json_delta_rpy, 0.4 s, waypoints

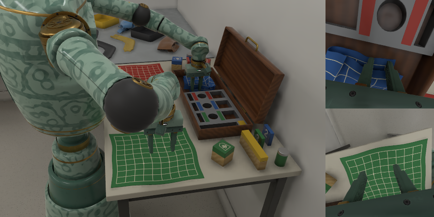R 279 -299 932, -1 0 -100, -100 9 1, 55. L 574 194 822, 0 0 -100, -100 7 0, 25. Base. Camera 103 -958 1537, 21 80 -56, 97 -25 1

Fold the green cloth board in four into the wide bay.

{"right": {"position": {"x": 0.1, "y": 0.5, "z": 0.2}, "rotation": {"roll": -0.1, "pitch": 0.0, "yaw": 0.0}}, "left": {"position": {"x": -2.5, "y": -2.3, "z": 48.2}, "rotation": {"roll": 0.2, "pitch": 0.0, "yaw": 0.0}, "grip": 0.34}, "base": {"forward": 0.1, "left": 0.1, "turn_left": 0.0}}
